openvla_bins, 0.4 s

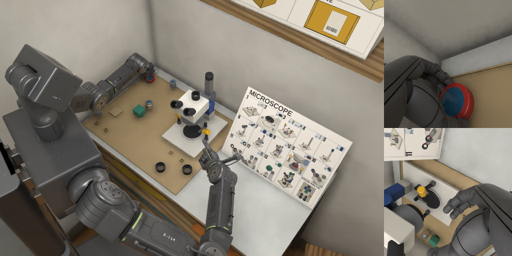R 49 66 1341, -42 -75 51, 14 50 86, 52, tips 13 7 104, 20 71 105, 5 72 105, -8 33 55, -18 33 50. L -207 -245 1809, 0 62 78, -15 77 -62, 46, tips 13 -9 104, 20 -67 105, 5 -67 105, -8 -34 52, -18 -33 47. Base. Camera 1278, 0 -62 -78

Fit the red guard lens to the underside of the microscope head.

128 128 128 128 128 128 164 128 128 128 128 128 128 128 128 128 128 128 128 128 128 128 128 118 115 128 128 128 97 128 128 128 128 128 128 128 128 128 128 128 126 128 128 126 128 128 128
